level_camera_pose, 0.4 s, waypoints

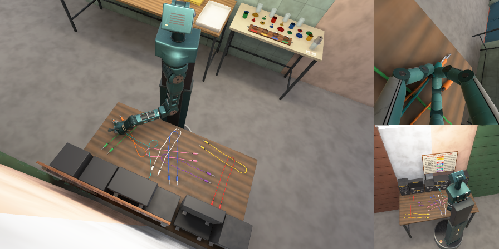R -385 1337 680, -57 65 51, 34 -38 86, 5, tips 0 -14 153, 3 2 148, -13 7 152. Base. Camera 1374, 10 88 47, 99 -11 0
R404834420443565551534462586005t500500500i500500500m500500500 B500500500

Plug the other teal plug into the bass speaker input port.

R404830420443564551534462586000t500504498i503502502m505497498
